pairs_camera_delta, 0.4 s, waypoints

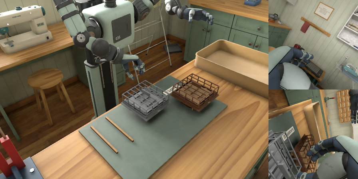R 11 -63 905, 43 83 36, 71 -55 43, 33, tips 12 16 105, 20 62 106, 5 62 105, -8 33 55. L 302 -314 962, 6 70 -71, -100 10 1, 81, tips 13 10 103, 18 -89 104, 3 -89 105, -11 -90 102. Base. Camera 705, -3 -79 -61

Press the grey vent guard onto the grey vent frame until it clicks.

R: position x=+1 y=-1 z=+2 rotation rx=-0.1 ry=+0.0 rz=+0.0 grip=-1 thumb thumb_x=+0 thumb_y=+0 thumb_z=+0 index index_x=+0 index_y=+0 index_z=+0 middle middle_x=+0 middle_y=+0 middle_z=+0 ring ring_x=+0 ring_y=+0 ring_z=+0 | L: position x=+0 y=-1 z=+1 rotation rx=-0.1 ry=+0.0 rz=+0.0 | base forward=+0 left=+0 turn_left=+0.0
